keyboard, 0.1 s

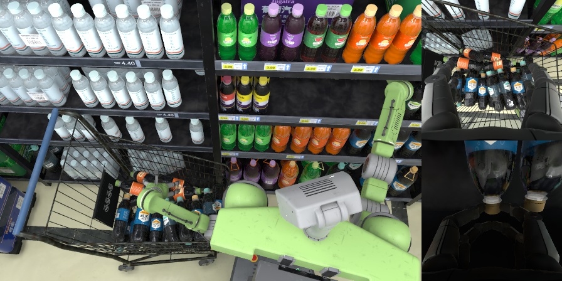R 663 1152 1042, 10 0 100, -100 0 10, 21, tips 18 -17 145, 18 20 146, -18 5 140, -18 -5 140. L -294 1479 565, -1 83 55, 100 6 -6, 126, tips 18 74 147, 18 -74 147, -18 -74 147, -18 74 147. Base. Camera 2432, -5 88 47, 100 5 0

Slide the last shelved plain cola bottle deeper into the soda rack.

R> w1 x15
